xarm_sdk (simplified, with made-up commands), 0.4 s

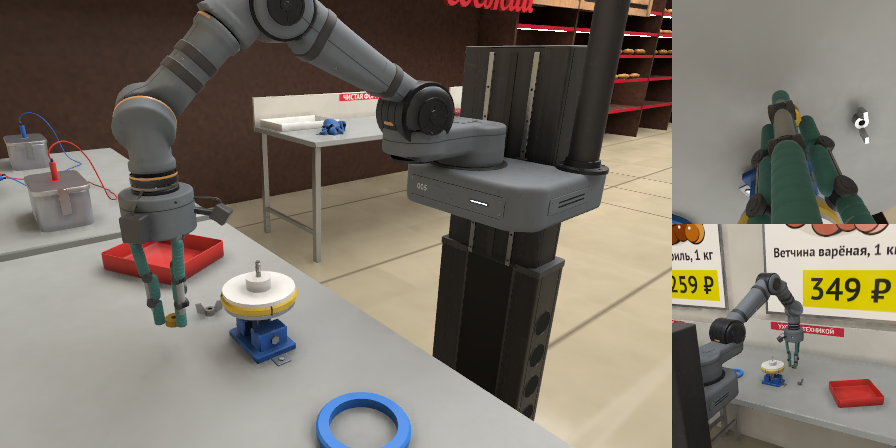R 635 -93 64, -1 1 -100, 21 -98 -1, 26. Base. Camera 832 564 444, -58 -74 -34, -79 62 1
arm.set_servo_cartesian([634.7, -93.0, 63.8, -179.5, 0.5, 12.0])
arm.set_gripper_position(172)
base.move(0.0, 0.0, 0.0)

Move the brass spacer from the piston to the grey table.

arm.set_servo_cartesian([634.5, -93.0, 20.8, -179.7, 0.0, 19.7])
arm.set_gripper_position(153)
